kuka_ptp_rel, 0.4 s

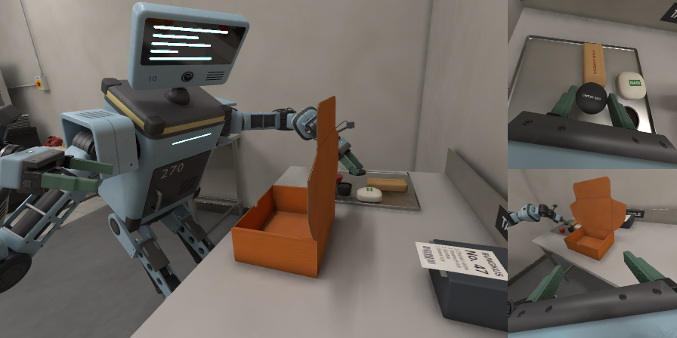R joints 22 47 66 133 -60 89 -21, 330 -379 242, 61 72 -34, 77 -63 4, 110. L joints 109 65 -77 112 -129 64 54, 621 338 70, 68 0 -73, 0 -100 0, 57. Torso joints 313. Base. Camera 828 -599 376, -54 78 -30, 83 55 -8

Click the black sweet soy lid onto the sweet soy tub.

R: PTP_REL {A1 0.08, A2 0.19, A3 0.06, A4 0.00, A5 0.09, A6 -0.06, A7 0.15}
L: PTP_REL {A1 0.40, A2 -0.57, A3 -1.71, A4 12.38, A5 -2.70, A6 4.38, A7 5.89}
L: GRIP(53.4)
SET_torso({t1 -1.0})
